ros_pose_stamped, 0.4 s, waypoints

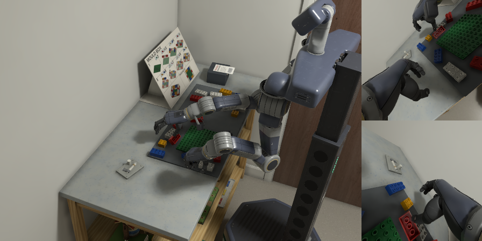R 532 282 78, 38 9 -92, 68 65 34, 71, tips 15 4 124, 24 90 125, 6 90 125, -10 40 66, -21 39 59. L 292 395 81, 0 0 -100, -100 -1 0, 40, tips 15 -19 124, 24 -74 125, 6 -74 125, -10 -40 66, -21 -39 59. Base. Camera -300 1441 1269, 43 -66 -62, -83 -56 3
right_pose: {position: {x: 0.5318, y: 0.2815, z: 0.0782}, orientation: {x: 0.402, y: 0.894, z: 0.121, w: 0.156}}
right_gripper: {position: 0.0711}
right_thumb: {thumb_x: 0.0148, thumb_y: 0.0035, thumb_z: 0.1244}
right_index: {index_x: 0.0237, index_y: 0.0895, index_z: 0.1254}
right_middle: {middle_x: 0.0062, middle_y: 0.0898, middle_z: 0.1252}
right_ring: {ring_x: -0.0099, ring_y: 0.0398, ring_z: 0.0660}
right_little: {little_x: -0.0211, little_y: 0.0387, little_z: 0.0592}
left_pose: {position: {x: 0.2918, y: 0.3955, z: 0.0810}, orientation: {x: -0.712, y: 0.702, z: 0.001, w: 0.000}}
left_gripper: {position: 0.0396}
left_thumb: {thumb_x: 0.0151, thumb_y: -0.0194, thumb_z: 0.1245}
left_index: {index_x: 0.0238, index_y: -0.0735, index_z: 0.1254}
left_middle: {middle_x: 0.0058, middle_y: -0.0744, middle_z: 0.1253}
left_ring: {ring_x: -0.0099, ring_y: -0.0398, ring_z: 0.0661}
left_little: {little_x: -0.0210, little_y: -0.0389, little_z: 0.0593}
base: {forward: 0.0000, left: 0.0000, turn_left: 0.000}

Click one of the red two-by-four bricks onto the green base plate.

right_pose: {position: {x: 0.5198, y: 0.2623, z: 0.0752}, orientation: {x: 0.215, y: 0.937, z: 0.120, w: 0.249}}
right_gripper: {position: 0.0710}
right_thumb: {thumb_x: 0.0149, thumb_y: 0.0033, thumb_z: 0.1243}
right_index: {index_x: 0.0236, index_y: 0.0894, index_z: 0.1253}
right_middle: {middle_x: 0.0062, middle_y: 0.0900, middle_z: 0.1252}
right_ring: {ring_x: -0.0101, ring_y: 0.0399, ring_z: 0.0663}
right_little: {little_x: -0.0208, little_y: 0.0387, little_z: 0.0593}
left_pose: {position: {x: 0.2918, y: 0.3956, z: 0.0809}, orientation: {x: -0.712, y: 0.702, z: 0.002, w: 0.000}}
left_gripper: {position: 0.0397}
left_thumb: {thumb_x: 0.0151, thumb_y: -0.0196, thumb_z: 0.1244}
left_index: {index_x: 0.0238, index_y: -0.0727, index_z: 0.1254}
left_middle: {middle_x: 0.0058, middle_y: -0.0746, middle_z: 0.1254}
left_ring: {ring_x: -0.0098, ring_y: -0.0399, ring_z: 0.0670}
left_little: {little_x: -0.0207, little_y: -0.0389, little_z: 0.0591}
base: {forward: 0.0000, left: -0.0003, turn_left: 0.000}
